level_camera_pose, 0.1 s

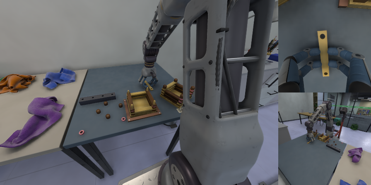R 62 379 544, 0 100 0, -95 0 -33, 15, tips 18 -17 129, 18 14 129, -18 16 130, -18 -15 130. Base. Head -20 39. Camera 375, 0 63 78, 100 0 0
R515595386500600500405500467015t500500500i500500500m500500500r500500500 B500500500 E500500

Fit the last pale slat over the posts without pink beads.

R515594386500600500405500469000t500505497i500492496m500491496r500510496
